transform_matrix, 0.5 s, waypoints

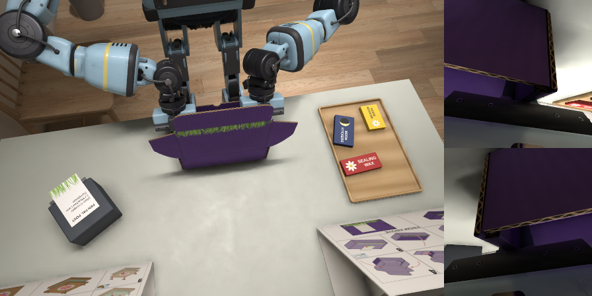R 450 -116 24, 55 -1 -83, 2 100 0, 10. L 453 114 25, 56 -3 -83, 2 100 -2, 10. Base. Camera 820 -48 784, -42 5 -91, 16 99 -2
right matrix: -0.833 0.024 0.553 0.450 0.022 1.000 -0.010 -0.116 -0.553 0.003 -0.833 0.024; gripper: 0.010
left matrix: -0.828 0.017 0.560 0.453 0.001 1.000 -0.028 0.114 -0.560 -0.022 -0.828 0.025; gripper: 0.010
base: 0.000 0.000 0.000

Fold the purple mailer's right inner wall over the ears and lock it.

right matrix: -0.847 0.023 0.532 0.449 0.020 1.000 -0.012 -0.117 -0.532 0.001 -0.847 0.046; gripper: 0.030
left matrix: -0.854 0.038 0.519 0.453 0.021 0.999 -0.038 0.114 -0.520 -0.021 -0.854 0.049; gripper: 0.057
